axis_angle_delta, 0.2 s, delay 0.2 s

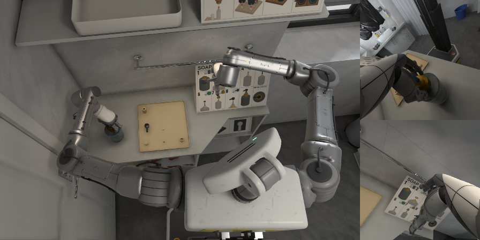R 605 8 361, 0 0 -100, 100 0 0, 104, tips 9 -10 133, 25 112 135, 7 113 135, -11 113 131. L 474 533 135, 0 2 -100, 36 93 1, 47, tips 13 -19 134, 26 -82 136, 6 -82 135, -11 -45 62. Camera -58 169 1388, 41 0 -91, 0 -100 0

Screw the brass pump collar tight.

right position: -0.1 0.0 0.0; rotation: 0.32 -0.95 0.00 0.1
left position: -0.1 0.0 0.0; rotation: 0.00 -0.01 1.00 47.2; gripper: 5.0; thumb: -0.1 0.1 0.0; index: 0.0 -0.1 0.0; middle: 0.0 -0.2 0.0; ring: 0.0 0.2 0.9
